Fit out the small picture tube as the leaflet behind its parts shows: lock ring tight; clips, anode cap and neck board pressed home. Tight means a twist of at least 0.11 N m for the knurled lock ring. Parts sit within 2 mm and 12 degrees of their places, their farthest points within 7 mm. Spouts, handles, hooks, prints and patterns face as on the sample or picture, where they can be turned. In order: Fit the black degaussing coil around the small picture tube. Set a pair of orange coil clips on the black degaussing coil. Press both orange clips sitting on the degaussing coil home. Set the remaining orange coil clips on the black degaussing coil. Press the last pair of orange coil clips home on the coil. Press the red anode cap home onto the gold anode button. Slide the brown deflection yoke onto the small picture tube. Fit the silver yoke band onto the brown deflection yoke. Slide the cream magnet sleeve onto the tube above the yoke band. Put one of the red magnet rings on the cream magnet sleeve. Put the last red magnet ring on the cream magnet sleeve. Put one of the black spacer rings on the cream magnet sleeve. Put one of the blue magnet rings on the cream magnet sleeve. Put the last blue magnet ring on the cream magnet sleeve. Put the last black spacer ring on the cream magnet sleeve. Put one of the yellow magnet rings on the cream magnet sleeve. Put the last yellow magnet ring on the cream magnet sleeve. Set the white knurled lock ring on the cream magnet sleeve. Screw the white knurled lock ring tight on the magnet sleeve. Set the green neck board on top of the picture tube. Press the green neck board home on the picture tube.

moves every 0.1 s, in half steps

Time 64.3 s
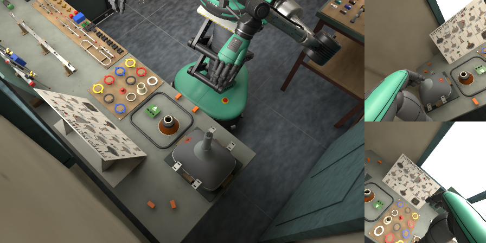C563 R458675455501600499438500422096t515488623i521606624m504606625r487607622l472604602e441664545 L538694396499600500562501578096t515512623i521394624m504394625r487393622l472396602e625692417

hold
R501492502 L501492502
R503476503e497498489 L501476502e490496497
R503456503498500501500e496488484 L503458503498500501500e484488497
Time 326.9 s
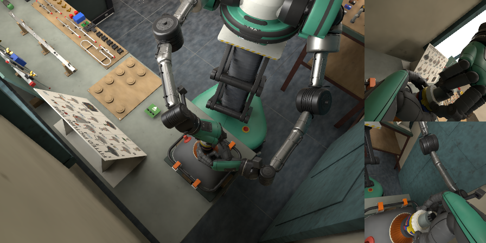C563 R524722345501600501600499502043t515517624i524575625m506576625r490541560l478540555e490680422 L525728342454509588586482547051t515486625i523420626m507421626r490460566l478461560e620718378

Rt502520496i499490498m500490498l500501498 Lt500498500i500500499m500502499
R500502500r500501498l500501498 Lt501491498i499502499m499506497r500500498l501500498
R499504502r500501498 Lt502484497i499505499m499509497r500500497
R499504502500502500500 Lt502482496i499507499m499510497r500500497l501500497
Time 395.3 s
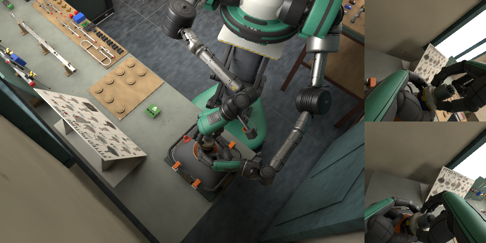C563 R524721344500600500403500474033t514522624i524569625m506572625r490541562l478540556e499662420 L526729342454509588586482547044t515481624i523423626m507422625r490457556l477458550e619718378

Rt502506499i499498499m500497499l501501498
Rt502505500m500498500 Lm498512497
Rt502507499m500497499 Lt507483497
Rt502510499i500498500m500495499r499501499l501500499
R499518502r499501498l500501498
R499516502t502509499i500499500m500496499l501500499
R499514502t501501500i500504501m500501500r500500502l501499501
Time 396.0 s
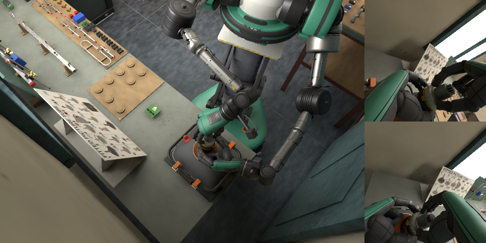C563 R524721344500600500403500474033t514523624i523569625m507572625r490541559l477541554e499662420 L526729342454509588586483547045t514483624i523423626m506422625r490457556l477458550e620718378

R499512502t501493500i500511501m500507500r500499506l502498505 Lt508481496
R499510502502498501500t501489500i500512500m500509500l502498506
R499508502t501487500i501513500m500509500r500500504 Lt506482496
R500506500500498500500t500489501i500505500m500504500r500500502 Lm500512497
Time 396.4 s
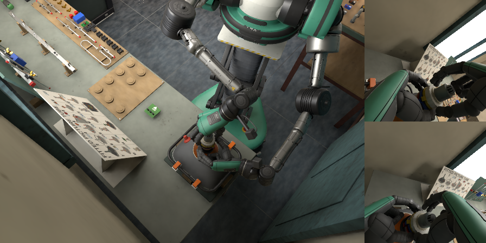C563 R524722345500600501404500473054t515513624i524581625m507582625r490540565l479539560e499662420 L525729342454509588586482547042t517480624i523423626m506423625r490457555l477458550e620718378

R500502500t500497500m500501500 L502498501t503485497m500512497
R502498501500498500500t500501500i500499500
R501498502500488500500i500499500
R501500502500472500500 Lt506482497
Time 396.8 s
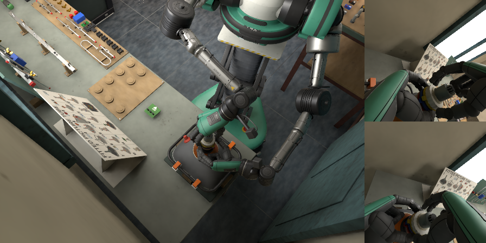C563 R524722344500600501405500470055t515512624i524581625m507582625r490540566l478539560e498662420 L525729342454509588586482547044t514482624i523423626m506423625r490457556l477458550e620718378

R499502502499450502500e460486522 Lm499511497
R499502502500424500500
R499502502500406500500
R501502504498400499500e423500551
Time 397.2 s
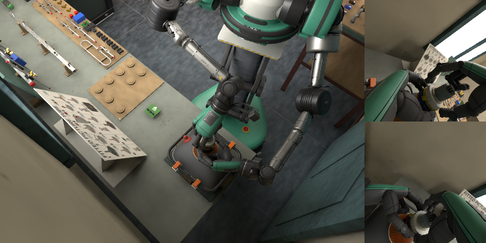C563 R524723344499600501436500423054t515512624i524581625m507582625r490540566l478539560e487660427 L525729342454509588586482547045t514482624i523423626m506423625r490457556l477458550e619718378

R501502502498400499500
R501502502498400499500
R499502502500410500500e451520540
R498500501498430499500
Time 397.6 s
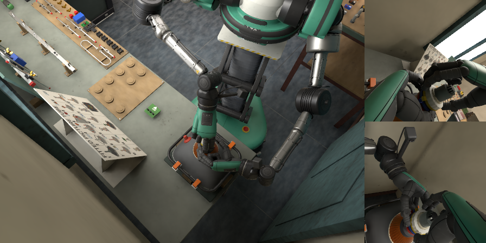C563 R524724345498600500497500400054t515512624i524581625m507582625r490540566l478539560e474663436 L525729342454509588586482547045t514483624i523423626m506423625r490457556l477458550e619718378

R500500500498456499500
R502500501498480499500
hold
hold
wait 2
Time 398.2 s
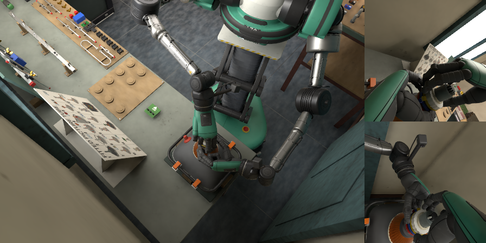C563 R524724345499600499511499401054t515512624i524581625m507582625r490540566l478539560e472665439 L525729342454509588586482547045t514483624i523423626m506423625r490457556l477458550e619718378

hold
R501500502
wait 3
Rt500505500i500495500m500495500
Rm500490500
Rt500505500i500495500m500495500
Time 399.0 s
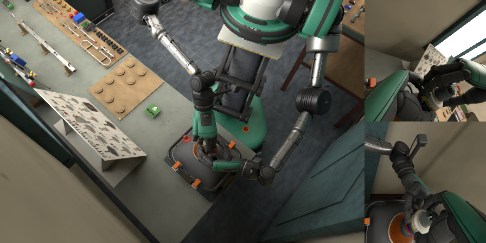C563 R524724345499600499511499401047t515515624i524577626m507577626r490540566l478539560e472665439 L525729342454509588586482547045t514483624i523423626m506423625r490457556l477458550e619718378

Rt500504500i500495500m500495500
Ri500495500m500495500
Rt500505500i500495500
Ri500495500
hold
Rt500506500
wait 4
Rt500508499i499494499m500494498l501501499
Rt500504499i499495499m500495499
Rt500506499
hold
Rt500506500
hold
hold
Rt500504500i499497500m500496499 Lt507481496m499511498
Rt501511498i499493499m500493498r500500498l501500499
Rt501519497i499490498m500489497r500500497l501500497
Rt502521496i499488498m500488496
R499498502500504500500r500500497l501500498
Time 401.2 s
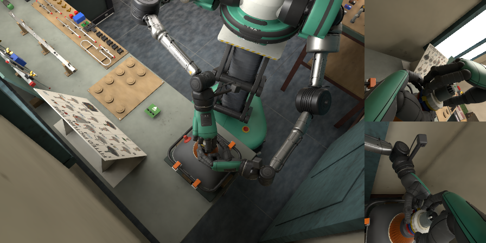C563 R524724345499600499511499401045t515516625i525576626m507576626r491540563l478539557e472665438 L525729342454509588586482547045t515483624i523423626m506423625r490457556l477458550e619718378

R499498502500514500500r500500497l501500498
R501498502500526500500t502521496l501501498
R499498502501538498500t502521496r499500497l501501498
R499498502501546498500r499500497l500501498e521480483
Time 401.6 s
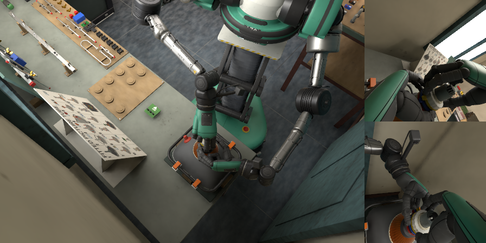C563 R524724345499600500495500400044t513516624i526575626m507576626r491540560l478540555e474664437 L526729342454509588586482547045t515483624i523423626m506422626r490457556l477458550e619718378

R499498502502550501500i497489498l500501498
R499498502502550501500r500501498l500501498
R499498502500550500500m499488497l501501498
R499498502500544500500r500501499
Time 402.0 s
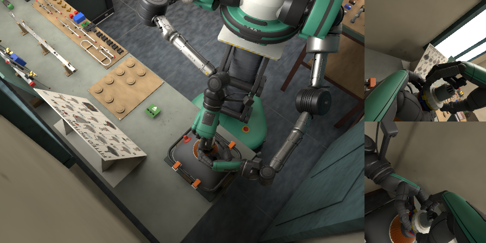C563 R524724345499600500461500408044t511516624i525575626m507576626r491540558l477541552e479661433 L526729342454509588587482547045t515482624i523423626m506422626r490457556l477458550e619718378

R499498502500536500500r499501499
R499498502500524500500l501500499
Rr499502499
hold
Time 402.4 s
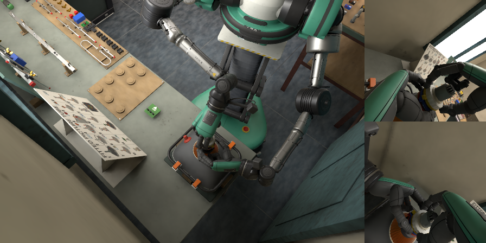C563 R524724345499600500445500416044t510516624i525575626m506575626r490540557l477542552e482661430 L526729342454509588587482547045t515482624i523423626m506422626r490457556l477458550e619718378

hold
R500500500500510500500
R500500500500520500500
R502500501500532500500
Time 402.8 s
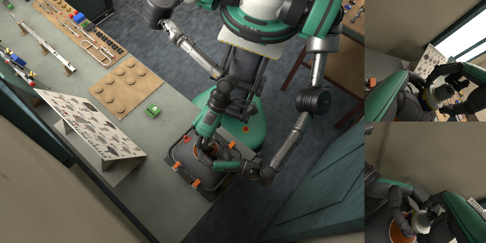C563 R524724345499600500440500420043t509516624i525574626m506575626r490541556l477542551e484661429 L526729342454509588587482547045t515482624i523423626m506422626r490457556l477458550e619718378

R501500502500542500500t506504501i499497500m500497500r500499510l502497508e533496478
R501500502500546500500t506505500m500497499
R502500501500546500500t507513499i499494499m500494498r500500506l502499505
R502500501500538500500t508521497i498490498m500490497r500501498l501501498
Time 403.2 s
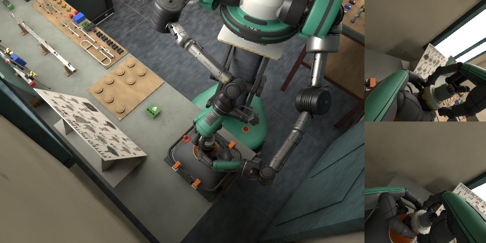C563 R524724345499600500419500441044t508516624i525575626m507576626r490540565l478539559e490661425 L526729342454509588587482547045t515482624i523423626m506422626r490457556l477458550e619717378

R502500501500528500500t508522496i498489498m499489497r500500497
R502500501500516500500r500500497
Rt509522496r500500497l501501498
Rl501501498
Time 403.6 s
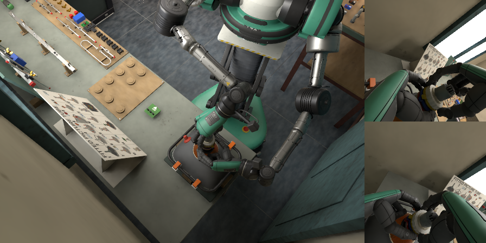C563 R524724345499600500412500452044t507516624i525574626m506576626r491541560l478540555e493662423 L526729342454509588587482547045t515482624i523423626m506422626r490457556l477458550e619717378

Rr499500497l501501498
Rt508504501i499496500m500497500r499500506l501499505
Rt508507501i499495500m500494500
R502500501500504500500
R502500501500510500500r500500502
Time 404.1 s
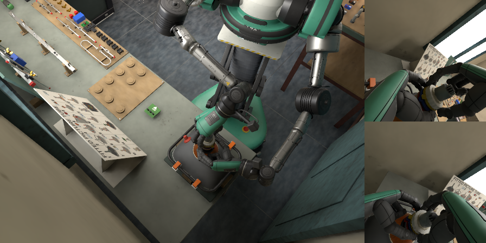C563 R523724345499600500412499452045t507515624i525575626m506576626r490540565l478539559e493662423 L526729342454509588587482547045t515482624i523423626m506422626r490457556l477458550e619717378

R502500501500516500500
R502500501500522500500t508509500
R502500501500528500500t508516498i498491498m500491497r500500499l501500499e527502487
R502500501500532500500t508507500i499495499m500494499r500500501l501500500
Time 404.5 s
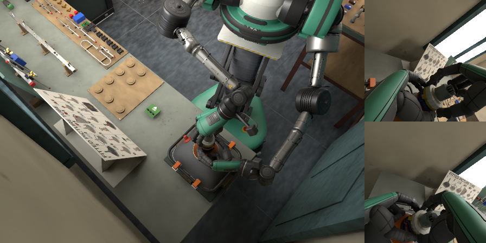C563 R523724345499600500406500465045t507515625i525574626m507576627r490540566l478539560e496662421 L526729342454509588587482547045t515482624i523423626m506422626r490457556l477458550e619718378

R502500501500530500500t509511499i498493499m500494498r500500501
R504498501500520500500t510523496i498487497m499488496r500500498l501500498
Rt512535492i497482496m499482494r500500497
Rt512537490i496480495m499480493
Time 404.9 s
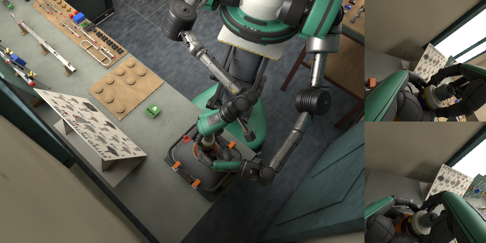C563 R524724345499600501403499477044t505516624i526574626m507576626r490540564l478539558e500663419 L526729342454509589587482546045t515482624i523423626m506422626r490457556l477458550e619718378

Ri496480495r500500497l501501498
Ri496481495m499481493l501501498
R501498502500498500500t511527495i497487497m499486496r500500499l501500499
R499498502500496500500t510509499i497499499m500497498r500500502l501499502
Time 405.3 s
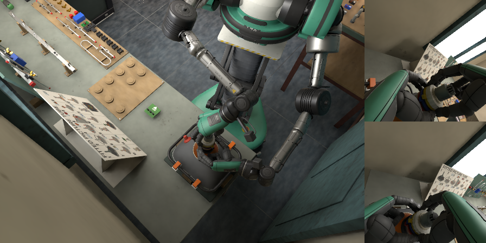C563 R524724345499600501403499477043t505517624i526574626m506576626r490540562l478540556e500663419 L526729342454509588587482547045t514482624i523423626m506422626r490457556l477458550e619718378

R499498502500492500500t509497501i497507500m500504499r500500504l501499503
R499496502499488502500t509495500i497507499m501505499l501499503
R498496501498482501500
R500496500498474499500
